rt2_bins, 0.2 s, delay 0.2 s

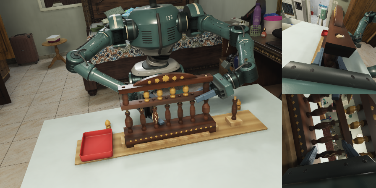R 603 -110 106, 91 42 -4, 4 1 100, 80. L 617 33 156, 0 -95 -31, -100 0 0, 33. Base. Camera 1441 -247 623, -89 8 -45, 14 98 -11

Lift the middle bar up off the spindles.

0 128 128 130 128 129 128 45 128 127 132 128 128 128 255 128 128 128
